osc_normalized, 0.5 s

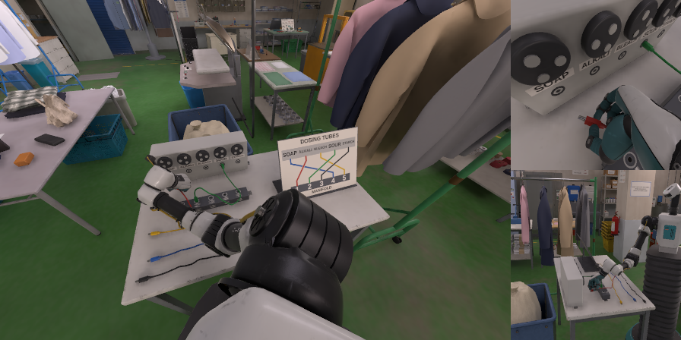R 566 -403 879, 47 10 -88, -28 -92 -26, 2, tips 18 33 107, 19 56 109, 6 45 62, -11 43 55, -23 42 50. Base. Head -67 45. Camera 28 -79 1514, 27 -65 -71, -92 -39 1

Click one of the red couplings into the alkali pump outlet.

[-0.284, -0.152, 0.015, 0.200, -0.072, -0.746, 0.99, 0.003, 0.017, -0.013, 0.006, -0.013, -0.016, 0.000, 0.000, 0.000, 0.000, 0.000, 0.000, 0.000, 0.000, 0.000, 0.000, 0.000, 0.000, 0.000, 0.000]
